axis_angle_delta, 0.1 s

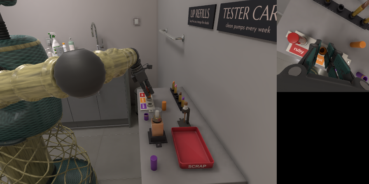R 692 134 63, 36 10 -93, 29 -96 1, 21. Camera 734 -711 473, -11 89 -44, 99 9 -5

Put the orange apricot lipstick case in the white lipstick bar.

position: 0.0 0.0 -0.6; gripper: 0.0
